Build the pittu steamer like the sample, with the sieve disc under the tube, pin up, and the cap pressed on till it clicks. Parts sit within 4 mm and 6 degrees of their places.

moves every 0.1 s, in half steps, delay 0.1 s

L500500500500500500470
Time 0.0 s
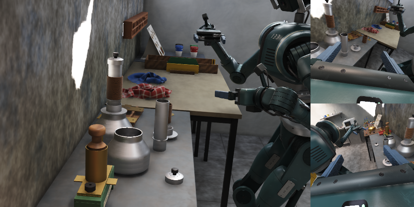C517 R563554686499513401400503501110e615602750 L565578549453517587588504547110e651602531

L494506509499498498500
L486516523497494495500
L475530542495488492500
L466542558491484489500
L461550568489480486500
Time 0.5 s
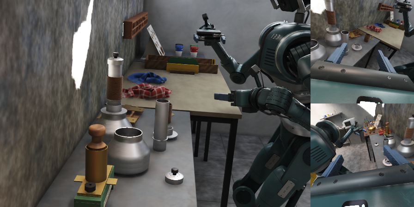C517 R563554686499513401400503501110e615602750 L561584557448523582585502553080e653604533

L458554575487478484500
L456558579487476484500
L453558578487476484500
L455558577486478483500
L456558579486478483500e460500483
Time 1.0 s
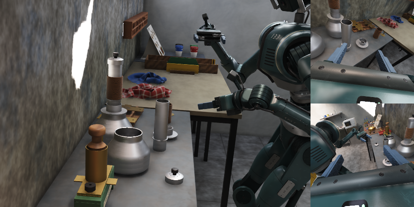C517 R563554686499513401400503501110e615602750 L550598575438539569574497568080e654603533

L456556579487478484500e445514495
L456556576487476484500e431546530
L455556574487476484500e427580578
L453556575487476484500e427600630
L455554577487476484500e435592661
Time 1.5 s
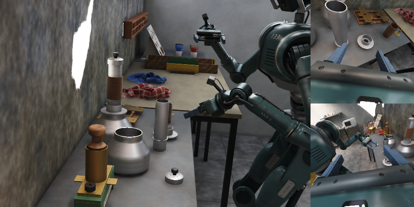C517 R563554686499513401400503501110e615602750 L537614597433556548556496583080e636617546

L455554577485476484500e445568669
L458552572487478484500e456540652
L464546562489482486500e469520629
L472536549491486489500e480510606
L481524536493490493500e488502574
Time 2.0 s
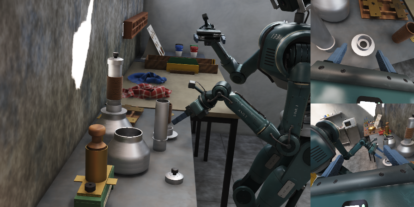C517 R563554686499513401400503501110e615601750 L528627615434569530541499591080e625628583

L489514519495492496500
L494506506
hold
L500500500
hold
L494510502
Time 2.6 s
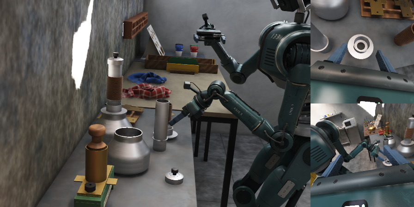C517 R563554686499513401400503501110e615601750 L526629618435571526538500593080e625628588

L483526506
L472540511
L464546514502500499500
L464542514
L472532511
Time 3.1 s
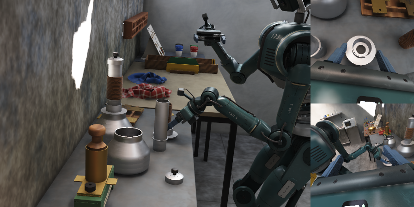C517 R563554686499513401400503501110e615601750 L520637620435571527538500593080e623627589

L483518506
L492508503
hold
L500500500500500500467
hold
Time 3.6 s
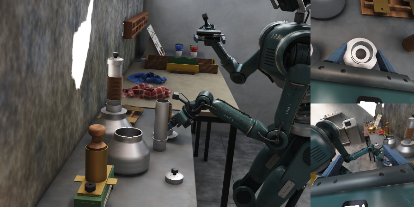C517 R563554686499513401400503501110e615601750 L517641621435571527538500593077e621627590

hold
hold
hold
hold
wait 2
L501480497e490500492
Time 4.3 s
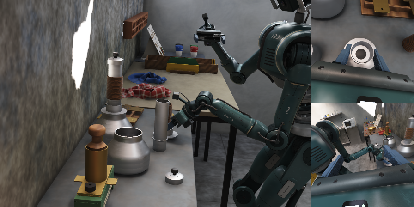C517 R563554686499513401400503501110e615601750 L517641621435571527538500593058e621627590

L503456493500502500500
L502426489
L501408487500502500500
L501396487
L503390486500502500500e440482522
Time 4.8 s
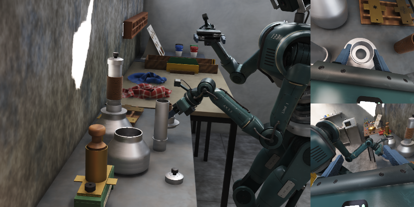C517 R563554686499513401400503501110e615602750 L517622619436571528539499592058e612625591

L504388483498502501500e433474541
L501388480498502501500e427466549
L493394471500502500500e416458533
L483400459500504500500e410452504
L471416440e412450478
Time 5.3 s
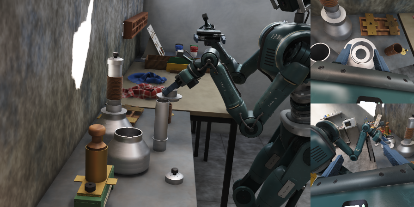C517 R563554686499513401400503501110e615602750 L516594612436571530542500591058e592616598

L458434425500502500500e422452465
L449462414500502500500e439462454
L441484409500502500500e456470447
L438506407498502501500
L438516407498502501500
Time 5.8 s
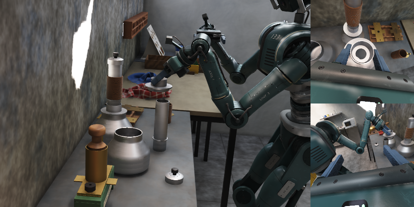C517 R563554686499513401400503501110e615602750 L504585593437571531544499590058e579608589

L440524408
L440526408501502502500
L442530407e489480435
L445532404498502501500e493478431
L456540402e496478438
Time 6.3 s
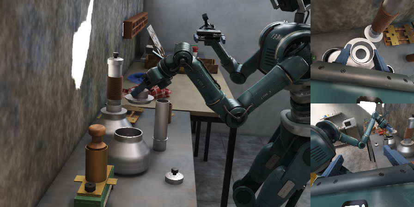C517 R563554686499513401400503501110e615602750 L487592566438571533546499589058e573601571

L465544406498502501500e498480449
L484548420
L499546436
L507540460500500500500
L506532480
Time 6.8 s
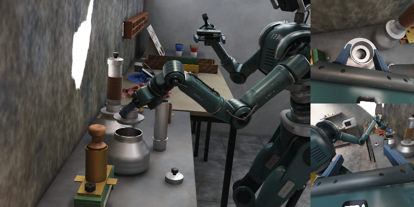C517 R563554686499513401400503501110e615602750 L484603547438571534548499588058e575599562

L502518496
L501508502
hold
L500500500
L500500500
L499506503
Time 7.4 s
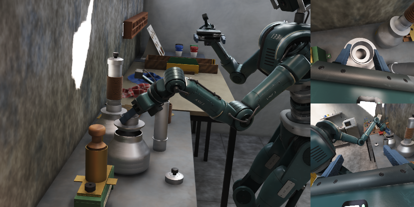C517 R563554686499513401400503501110e615602750 L484606547438571534548499588058e576600562

L499512506
L498516504502500499500
L498516501
L500516500
L500518500
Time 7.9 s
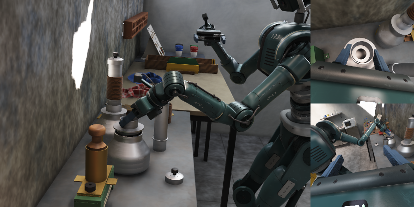C517 R563554686499513401400503501110e615602750 L484610548438571534548499588058e576601563

L500520500
L500518500
L500512500
hold
hold
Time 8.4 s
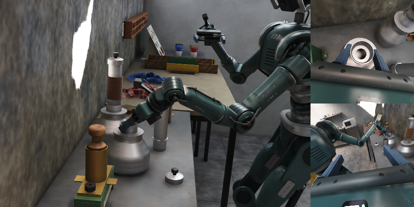C517 R563554686499513401400503501110e615602750 L484613548438571534548499588058e577602563

L500502500500500500520
hold
hold
hold
hold
hold
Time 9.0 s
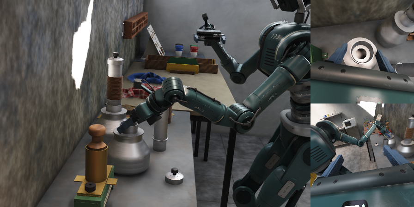C517 R563554686499513401400503501110e615602750 L484613547438571534548499588078e577602563

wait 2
R493484500503506498460 L513486494
R484468501504514495460 L526470485
R476460504507522493460 L543452475
R472462504511528491460 L554440470
R468474506512532490460 L562432467
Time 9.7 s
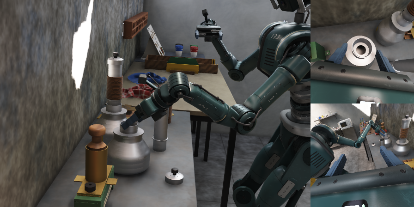C517 R559548686488517402401506513084e612595754 L490606544438571534547499588078e579603560

R467490505513534487460 L566428467
R468510506513536487465 L569426463e515488452
R468524506514536489500 L567426464e528484429
R471538507514534489500 L562432467e535480422
R471548507511534488500 L554442472500502500500e534478431
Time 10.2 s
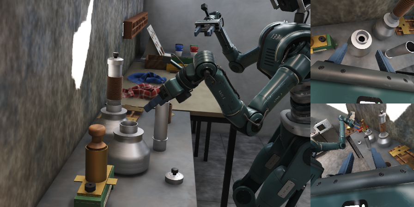C517 R551548688464530412410513541044e614588760 L505589535438571534547499588078e582600550

R472562508511534488500 L540456481e531480444
R472570508514534489500 L527470487e526484459
R475578509514534489500e525504505 L512484492e515490479
R475586509513534487500 L503496498
R476594511513534487500
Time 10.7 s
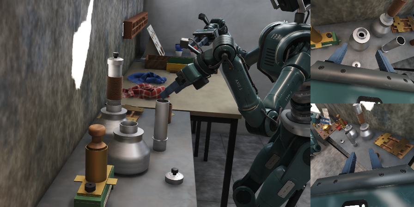C517 R544564690443545431429515569036e622587763 L515578530438571534548500588078e589596537

R476598511514536489500
R479604511514536489500
R479608511514534489500
R479612511513534487500
R480612513513536487500
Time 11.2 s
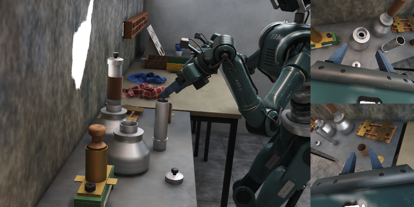C517 R538594693431560460458512590036e626596759 L515578530438571534548499588078e589596537

R480612513514536489500
R480610513514536489500
R482602512512532490500
R486590511511528491500
R488568508509522492500e483502492
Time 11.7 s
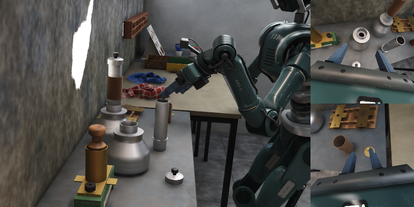C517 R533622696430571489489504599036e626609747 L515578530438571534548499588078e589596537

R493548504506514494500e463458531
R497524507503508498500e469454537
R500508504
hold
hold
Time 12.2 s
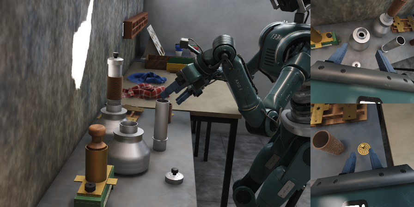C517 R532631697431573499498500600036e621602752 L515578531438571534548499588078e589596537

R487514501e489492502
R473528503502500499500e478486502
R462538503e468482502
R461542502e467482500
R465538501e471486500
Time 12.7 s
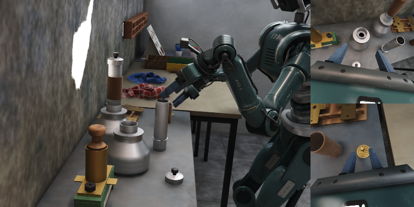C517 R526636697432573499498499600036e615599752 L515578530438571534548499588078e589596537

R475526502e479490497
R486514500e489496498
hold
hold
R502498499499500498464
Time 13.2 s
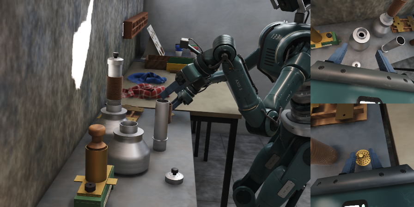C517 R521641697432573499498499600036e612598752 L515578530438571534548499588078e589596537

hold
hold
hold
hold
hold
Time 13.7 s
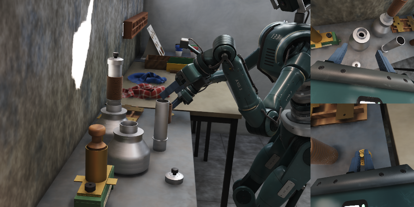C517 R521641697432573499498500600011e612598752 L515578530438571534548499588078e589596537

hold
hold
R504480495
R511458488
R522438471
R536428456
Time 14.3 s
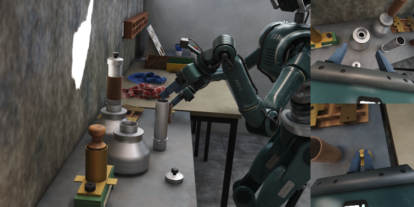C517 R524634694432573499498500600010e611597752 L515578530438571534548499588078e589596537

R546424442
R551426436
R551434439
R545444445
R534458457e467500474
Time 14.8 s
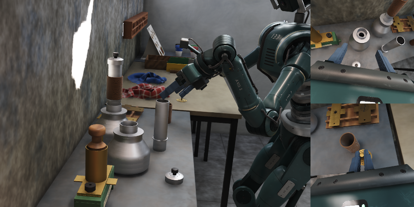C517 R535617680432573499498500600010e606598747 L515578530438571534548499588078e589596537

R524470470e470488486
R512484485
hold
hold
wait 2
B500503500
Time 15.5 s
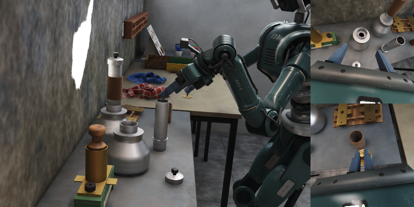C517 R539611675432573499498500600010e600597743 L515578530438571534548499588078e589596537

B500506500
B499510501
B499512501
B498515501
B498518501
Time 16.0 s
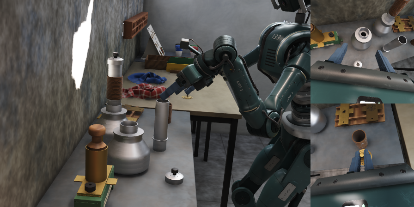C517 R539611671432573499498500600010e599597740 L515578527438571534548499588078e589596534

B498522502
L501500497 B499525502
B498527502
B498529501
B497531502
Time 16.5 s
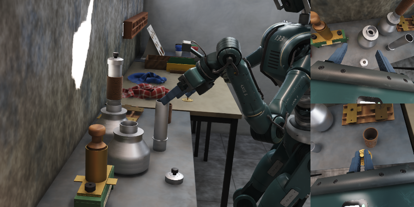C517 R538611659432573498497500600010e599597728 L515578514438571534547499588078e590596522

B497533502
B497535502
R500500500 B497536502
B497538503
B497539503
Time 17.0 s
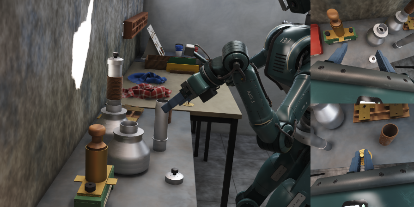C517 R538611641432573498497500600010e598597710 L516578496438571533547499588078e590596504

B497540503
B497540502
B497541502
B497541503
B496541503
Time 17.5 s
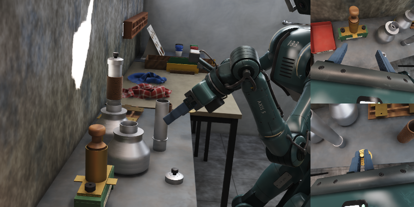C517 R538611619432573497496500600010e597597688 L517578473437571533546499589078e591596482

B496540503
B497540502
B497539503
B497538503
B497537503
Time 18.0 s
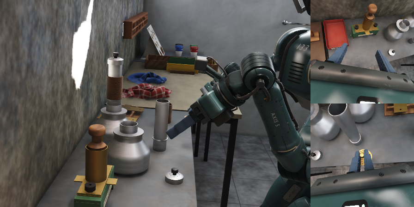C517 R537611596432573497495500600010e596597666 L518578451437571532545499589078e592596460

B497535502
B497533502
B498531502
B498529502
B498526501
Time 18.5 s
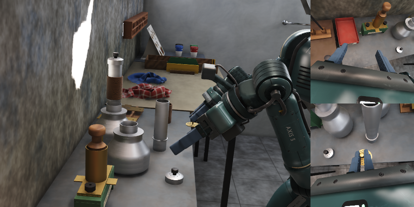C517 R538611577432573496494500600010e595597648 L519578431437571532544499590078e593596442

B498524501
B498521501
B498518502
B499515501
B499512501
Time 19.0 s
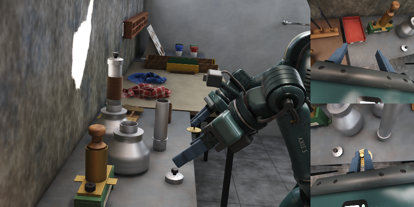C517 R538611563432573496493500600010e595597634 L520578418436571531544499590078e594596428

B500509500
B500506501
hold
hold
hold
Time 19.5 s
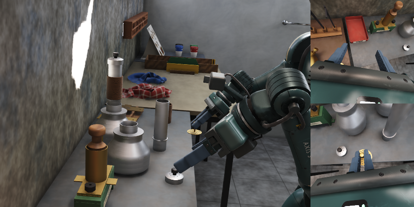C517 R537611560432573495493500600010e594597631 L520578414436571531543499590078e595596425

R492482498e481482500
R477464494e465464497
R449456488e454460484
R424458482
R405462478
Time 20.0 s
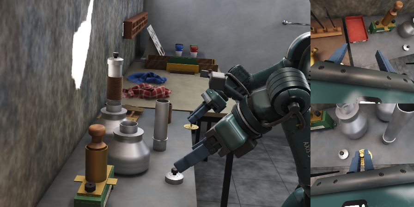C517 R532605559432573496493500600010e589591630 L520578414436571531543499590078e595596425

R396468475
R390474473
R388478475
R391482475
R394486476
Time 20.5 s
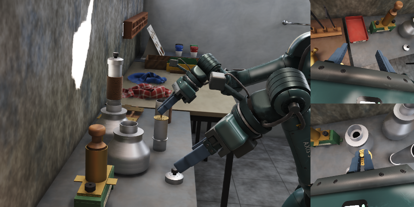C517 R503597552433574496493500600010e574582615 L520578414436571531543499590078e595596425

R405492478
R419500481
R446510487499500503500
R472518494
R490514499
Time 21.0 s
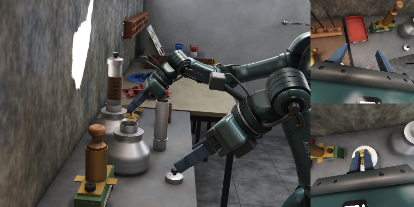C517 R483597547433574495493500600010e569577604 L520578414436571531543499590078e595596425

hold
hold
R502502499
hold
hold
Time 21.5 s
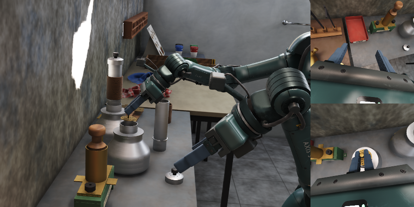C517 R482599547432573495493500600010e569578604 L520578414436571531543499590078e595596425

R503504498
R505510497
R503514498
R502514499
R500516500
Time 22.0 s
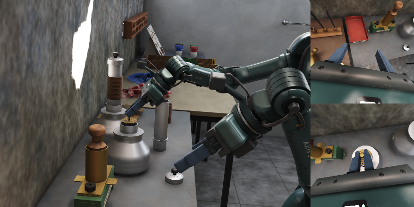C517 R483601546432573495493500600010e569579604 L520578414436571531543499590078e595596425

R500518500e499498506
R500524500e498492508
R500526500e500496507
R502526499499500498500
R502524499
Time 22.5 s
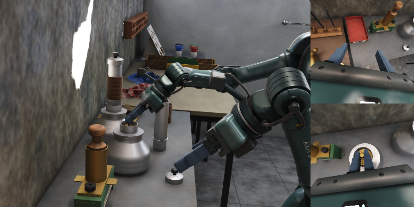C517 R483607546432573496493499600010e570579605 L520578414436571531543499590078e595596425

R500514500
hold
hold
R500504500500500500510
hold
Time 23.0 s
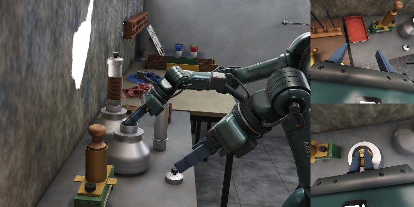C517 R483609546432574495493500600011e570580605 L521578414436571531543499590078e595596425

hold
hold
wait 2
R500478500
R506456501500500500540
R522434505500500500540
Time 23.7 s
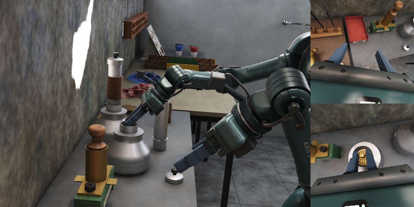C517 R483605546432573495493500600020e569578606 L520578414436571531543499590078e595596425

R543430515500500500540
R562436534501500502540
R574454552501498502536
R579470568
R581480574501500502500
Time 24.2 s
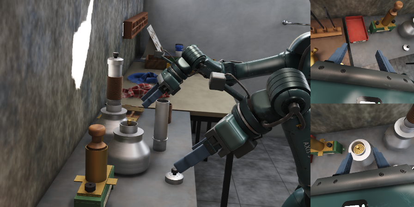C517 R499590556431572495492500600065e574576621 L520578414436571531543499590078e595596425

R580486577501500502500
R580492579499498503500
R573496584
R567504585501500502500
R547518579501500502500
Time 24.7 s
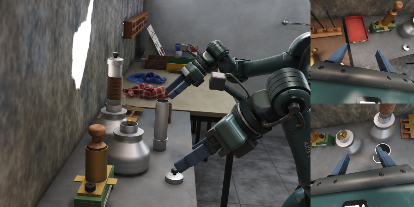C517 R518588577429570494492500600074e591577643 L520578414436571531543499590078e595596425

R526532569
R507534551
R497528533501500502500
R496516517
hold
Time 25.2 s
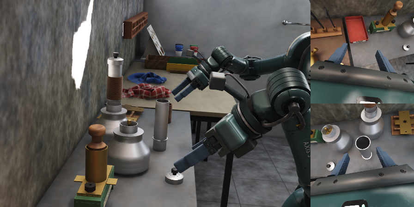C517 R521595589428569494491499600074e603576652 L520578414436571531543499590078e595596425

hold
hold
R487510499
R476522499
R463536498
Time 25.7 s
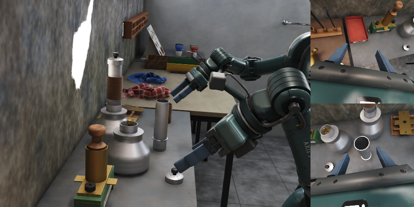C517 R520596589428569495491499600074e603577652 L521578414436571531543499590078e595596425

R457540497498500501500
R457540497
R463536498
R470528498
R477520498
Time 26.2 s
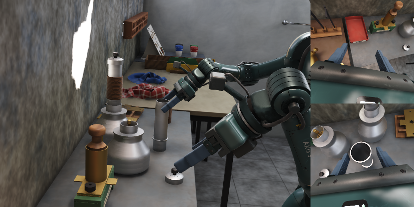C517 R510606588428569494491500600074e600581647 L520578414436571531543499590078e595596425

R487510499
R497504499
hold
R501500502500500500465
R500500500
hold
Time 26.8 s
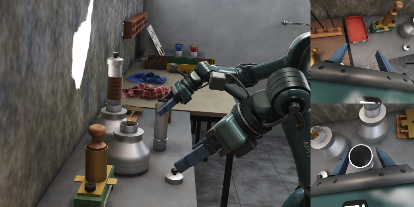C517 R507608588428569494491499600067e599583646 L520578414436571531543499590078e595596425

hold
hold
hold
hold
hold
R497480495
